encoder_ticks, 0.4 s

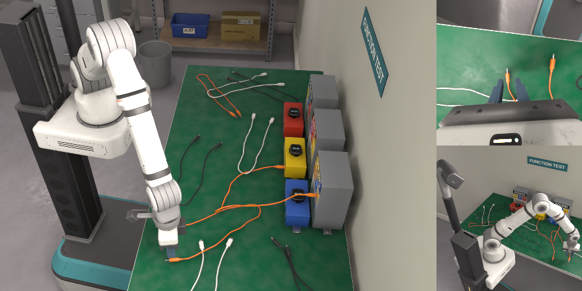R joints 48 45 102 0 33 113, 425 -401 55, 0 0 -100, -33 94 0, 25. Torso joints 540. Base. Camera 718 -1058 1090, -17 71 -68, 97 23 0
2591,2559,3208,2051,2426,3332,25,540,0,0,2048

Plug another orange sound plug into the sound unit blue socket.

2586,2610,3186,2051,2397,3359,25,540,0,0,2048
